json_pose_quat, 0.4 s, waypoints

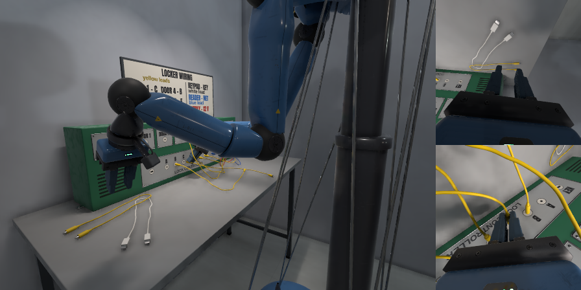R 619 -83 895, 39 53 -75, 0 82 57, 10. L 354 449 987, 46 -7 -88, 15 99 0, 29. Base. Camera -111 686 1157, 57 -80 -17, -82 -58 -2
{"right": {"position": [0.619, -0.083, 0.895], "rotation": [0.190, 0.061, 0.935, 0.294], "gripper": 0.010}, "left": {"position": [0.354, 0.449, 0.987], "rotation": [0.240, 0.072, 0.968, -0.016], "gripper": 0.029}, "base": [0.000, 0.000, 0.000]}

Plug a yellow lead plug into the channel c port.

{"right": {"gripper": 0.000}, "left": {"position": [0.354, 0.449, 0.988], "rotation": [0.240, 0.073, 0.968, -0.016]}}
